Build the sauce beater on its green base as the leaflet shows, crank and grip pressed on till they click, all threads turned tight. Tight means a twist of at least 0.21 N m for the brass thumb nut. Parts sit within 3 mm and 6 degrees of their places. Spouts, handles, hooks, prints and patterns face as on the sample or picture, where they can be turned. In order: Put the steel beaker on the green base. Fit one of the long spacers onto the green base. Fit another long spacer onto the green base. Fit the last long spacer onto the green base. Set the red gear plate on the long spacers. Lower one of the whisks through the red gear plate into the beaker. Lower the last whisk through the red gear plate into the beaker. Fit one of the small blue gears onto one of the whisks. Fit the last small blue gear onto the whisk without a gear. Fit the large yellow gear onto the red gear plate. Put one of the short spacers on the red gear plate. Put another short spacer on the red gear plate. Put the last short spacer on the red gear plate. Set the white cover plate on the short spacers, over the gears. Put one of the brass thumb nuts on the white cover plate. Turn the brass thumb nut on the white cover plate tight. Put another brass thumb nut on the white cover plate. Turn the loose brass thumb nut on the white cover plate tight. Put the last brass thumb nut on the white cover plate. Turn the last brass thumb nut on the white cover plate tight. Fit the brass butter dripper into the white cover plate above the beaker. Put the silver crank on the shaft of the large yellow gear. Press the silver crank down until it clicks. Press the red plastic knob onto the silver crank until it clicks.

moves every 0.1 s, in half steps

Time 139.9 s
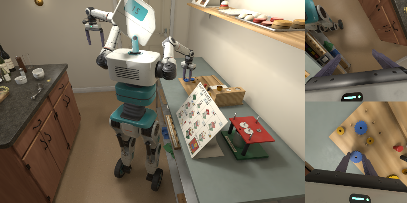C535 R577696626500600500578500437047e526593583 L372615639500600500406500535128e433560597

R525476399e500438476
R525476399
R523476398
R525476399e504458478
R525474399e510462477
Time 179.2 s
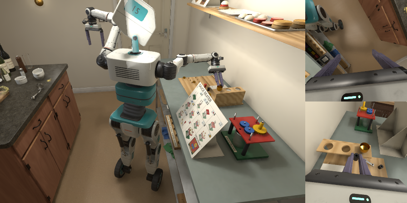C535 R631670555512565425401500485020e552625580 L372615639500600500406500535128e433560597

R497418457498502500500e490458509
R497446435498504500500
R496472414500504500500
R496488402500504500500
R497492398498504500500
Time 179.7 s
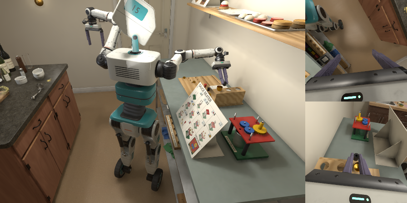C535 R630656535509565425401500488020e549619582 L372615639500600500406500535128e434560597

R495494396498504500500e504498499
R495494398498504500500e513490496
R495494398498504500500
R497496398500504500500
R497496398500504500500
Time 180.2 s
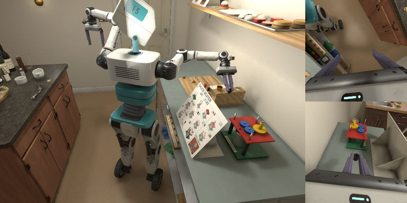C535 R628655506506565424400500492020e553617580 L372615639500600500406500535128e433560597

R495494398498504500500
R495494398498504500500
R495494398500504500500
R495496398500504500500e548476469
R495496398e551474464
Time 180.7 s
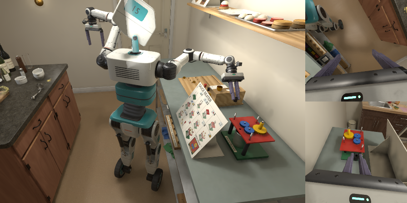C535 R627654477503565424400500496020e565613574 L372615639500600500406500535128e433560597

R495494398498504500500
R495494398
R497498398500504498500
R497500398500504498500
R497502398500504500500
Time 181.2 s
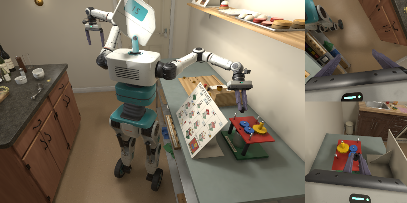C535 R625653448500565424400500500020e580608560 L372615639500600500406500535128e433560597

R495504398
R495504398498502500500
R497504398498504498500
R496504400498504498500
R495504408498502500500
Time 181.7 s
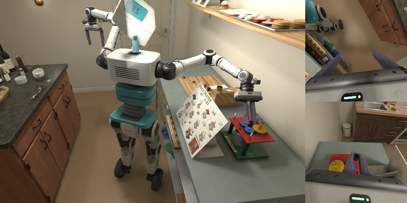C535 R624654420497564424400500504020e593606538 L372615639500600500406500535128e433560597

R497502433500502500500
R499500459
R501500482
R501500492
R500500498
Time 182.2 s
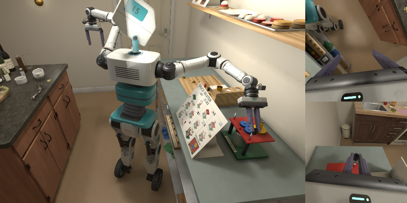C535 R624654409496564424400500505020e596606529 L372615639500600500406500535128e433560597

hold
hold
R500504512
R501508520
R501512518
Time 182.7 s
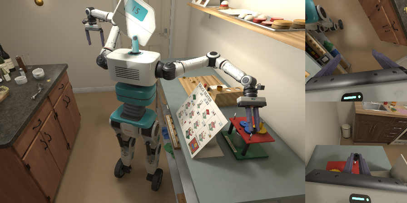C535 R624656411496564423400500505020e596606531 L372615639500600500406500535128e433560597

R500516512
R501514506
R502510502
R500506500
hold
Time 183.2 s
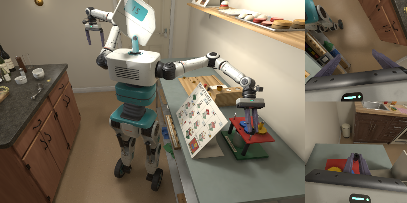C535 R624659413496564424400500505020e596608532 L372615639500600500406500535128e433560597

R500500500
hold
R500502500
R500510500
R500520500
R500524500
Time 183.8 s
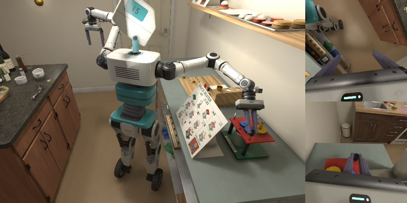C535 R624662413496564424400500505020e596608532 L372615639500600500406500535128e433560597

R500522500
R500512500
hold
hold
R500514500
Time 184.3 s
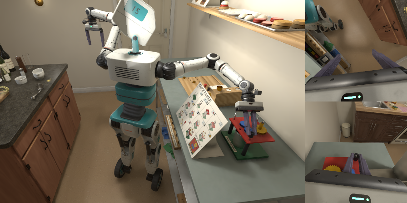C535 R624664413496564424400500505020e596610532 L372615639500600500406500535128e433560597

R500526500
R500528500
R500522500
R500512500
R500504500
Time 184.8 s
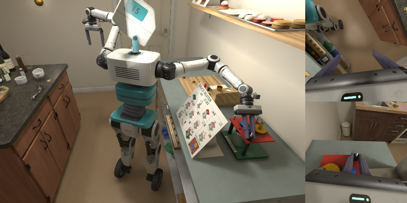C535 R624670412496564423400500505020e596612531 L372615639500600500406500535128e433560597

hold
hold
hold
R500502500500500500512
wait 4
R500498500
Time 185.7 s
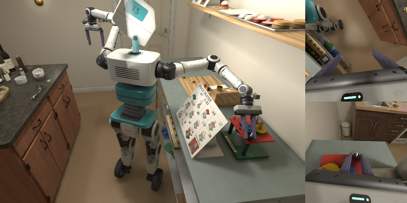C535 R624670412496564423400500505032e596612531 L372615639500600500406500535128e433560597

hold
hold
hold
R500484500500500500504
R500466502
R498450510502498500500
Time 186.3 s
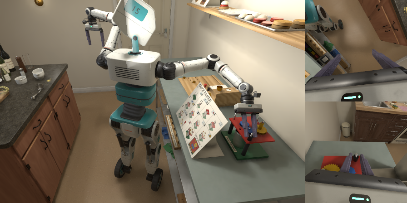C535 R624666413496564423400500505032e596611532 L372615639500600500406500535128e433560597

R496446524504492499500
R489460551510484500500
R485478577514476500500
R483488590516472503500e445402550
R480490596518470503500e436400542
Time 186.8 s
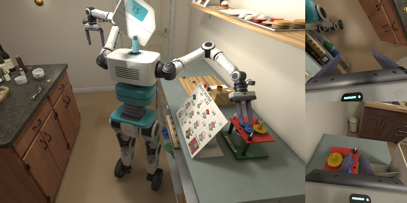C535 R621657429509572431401500488036e587591543 L372615639500600500406500535128e433560597

R480492598520470503500e431410535
R480496598517470505500e428420529
R479500600517468507500e427430524
R477504600519468509500e428440518
R477508600519470509500e431450515
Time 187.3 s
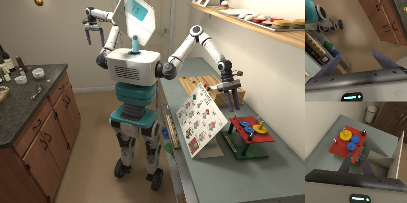C535 R615656457524583449409500458036e566569551 L372615639500600500406500535128e434560597

R477512600517470509500e433460513
R477516602516470511500e437466512
R475516599516470513500
R475516599514470513500
R473516599514470513500
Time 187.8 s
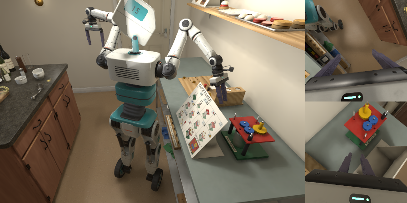C535 R608660484527591469425500434036e548560555 L372615639500600500406500535128e433560597

R473514599514468514500
R473514599514468514500
R473516599514470514500
R473514599513470516500
R471514599511468518500
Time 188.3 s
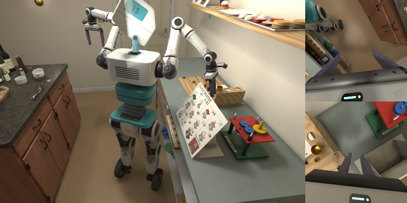C535 R601664512520597488448500414036e536559558 L372615639500600500406500535128e433560597

R471516599509470518500e473500506
R472526597508470515500
R473540591508470515500
R475560579508474515500
R481578566506480513500
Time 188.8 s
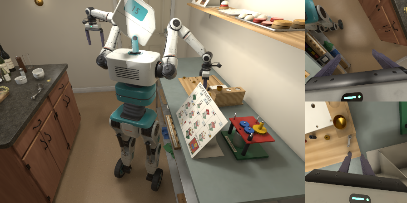C535 R593674538506600498475499403036e533561561 L372615639500600500406500535128e433560597

R486590548505486509500
R490588533503490507500
R492568521501492504500
R496544513
R499520506502498500500
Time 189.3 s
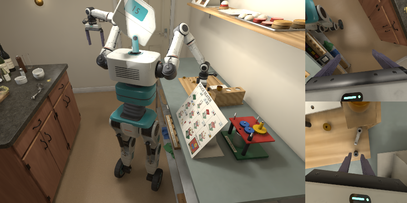C535 R590693546500600499484499401036e545569565 L372615639500600500406500535128e433560597

hold
R500500500
hold
hold
hold
R500508498
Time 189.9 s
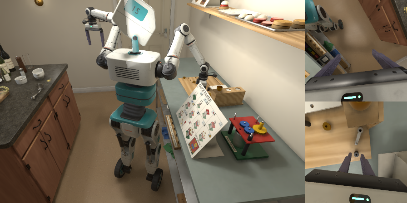C535 R590695547500600500484500401036e546569565 L372615639500600500406500535128e433560597

R500520498
R500530500
R500536500e531514495
R500534500
R502524500
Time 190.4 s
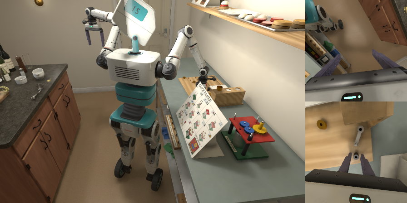C535 R590703546500600500484500401036e553572564 L372615639500600500406500535128e433560597

R500510500
hold
hold
R500500500
R500500500500500500464
hold
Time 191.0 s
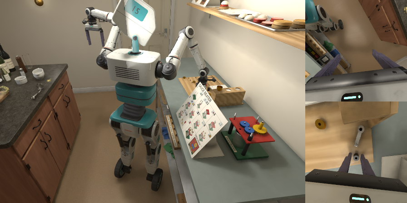C535 R590704546500600500484500401036e554573564 L372615639500600500406500535128e433560597

hold
hold
hold
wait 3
R500486498
R503468494
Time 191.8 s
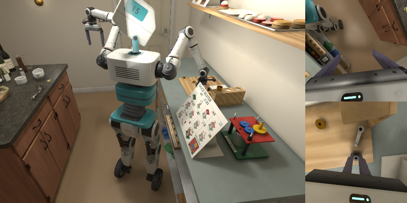C535 R590703546500600500484500401020e553572564 L372615639500600500406500535128e433560597

R508456475
R514450450
R520450428
R524454417
R525456411
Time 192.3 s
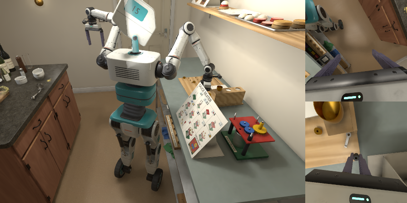C535 R594690531500600501484501401020e553564556 L372615639500600500406500535128e433560597

R525456411
R525456411
R525456411
R527454411
R527454411
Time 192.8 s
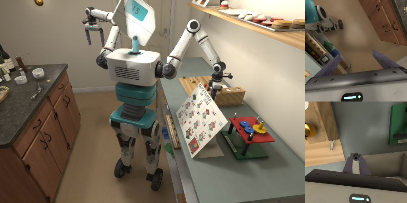C535 R601677506500600501484501401020e560560544 L372615639500600500406500535128e433560597

R525456411
R525456411
R527456411
R527456411
R525454411
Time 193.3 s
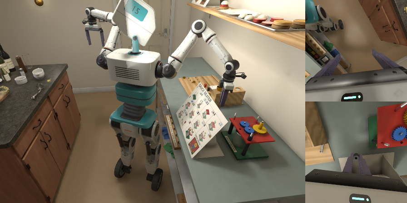C535 R609664482500600501484501401020e567558531 L372615639500600500406500535128e433560597

R525456411
R525466411
R524478417e537520451
R518490438e534524469
R513500462e525522486
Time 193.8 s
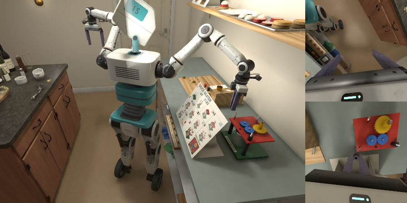C535 R615656459499600501484501401020e576562517 L372614639500600500406500535128e433560597

R507504481e518518499
R503502492e511512506
Re505506505
hold
hold
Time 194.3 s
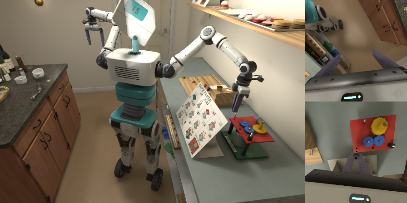C535 R616657457500600500484500401020e579565517 L372615639500600500406500535128e433560597

R511504498
R521508497
R518514499
R512516498
R506514499
